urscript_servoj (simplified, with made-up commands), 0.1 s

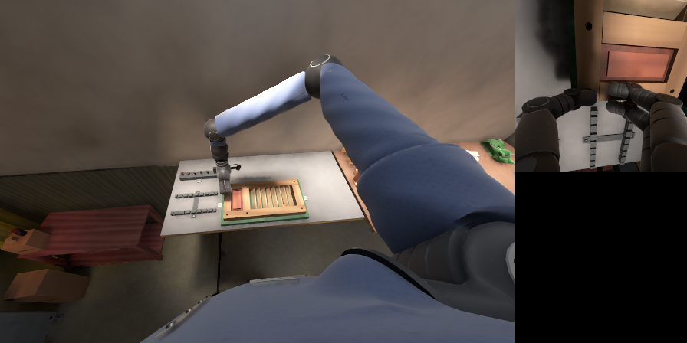R joints 90 17 -118 96 -63 5 -1, 678 -1 62, -14 2 -99, -97 18 14, 14, tips 0 -17 157, 15 19 160, -15 19 160. Torso joints 935. Base. Head -15 50. Camera 130 -24 846, 61 -16 -77, -26 -97 0
servoj([1.5631, 0.2985, -2.0543, 1.6828, -1.0981, 0.0791, -0.0197])
rq_move(231)
set_thumb([0.000, -0.017, 0.157])
set_index([0.015, 0.019, 0.160])
set_middle([-0.015, 0.019, 0.160])
set_torso([0.935])
set_base([0.000, 0.000, 0.0000])
set_head([-0.2637, 0.8811])

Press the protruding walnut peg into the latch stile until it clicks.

servoj([1.5763, 0.2777, -2.0370, 1.6306, -1.1180, 0.1347, -0.0453])
rq_move(240)
set_thumb([0.000, -0.015, 0.156])
set_index([0.015, 0.015, 0.158])
set_middle([-0.015, 0.015, 0.158])
set_base([0.000, 0.000, 0.0002])
